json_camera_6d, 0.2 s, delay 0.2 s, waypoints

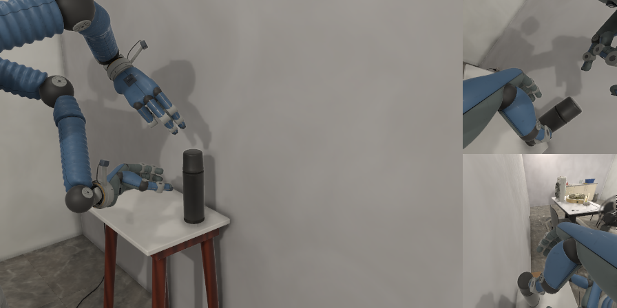R -198 -110 1486, 53 71 46, 35 31 -89, 86, tips 26 19 198, 42 131 200, 11 131 199, -19 65 107. L -243 90 1543, 90 10 43, 39 31 -87, 100, tips 26 -12 198, 37 -137 200, 7 -138 200, -22 -138 194. Camera 1441, 1 -95 -32
{"right": {"position": [-0.198, -0.110, 1.486], "rotation": [0.773, -0.629, 0.083, 0.346, 0.309, -0.886], "gripper": 0.086, "thumb": [0.026, 0.019, 0.198], "index": [0.042, 0.131, 0.200], "middle": [0.011, 0.131, 0.199], "ring": [-0.019, 0.065, 0.107]}, "left": {"position": [-0.243, 0.090, 1.543], "rotation": [0.218, -0.947, -0.237, 0.389, 0.307, -0.869], "gripper": 0.100, "thumb": [0.026, -0.012, 0.198], "index": [0.037, -0.137, 0.200], "middle": [0.007, -0.138, 0.200], "ring": [-0.022, -0.138, 0.194]}}

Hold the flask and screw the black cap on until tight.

{"right": {"position": [-0.198, -0.110, 1.487], "rotation": [0.773, -0.629, 0.083, 0.345, 0.308, -0.886], "gripper": 0.087, "thumb": [0.026, 0.019, 0.198], "index": [0.042, 0.131, 0.200], "middle": [0.012, 0.132, 0.200], "ring": [-0.019, 0.065, 0.107]}, "left": {"position": [-0.253, 0.087, 1.538], "rotation": [0.208, -0.948, -0.241, 0.396, 0.307, -0.865], "gripper": 0.101, "thumb": [0.026, -0.012, 0.198], "index": [0.037, -0.137, 0.200], "middle": [0.007, -0.138, 0.200], "ring": [-0.022, -0.138, 0.194]}}
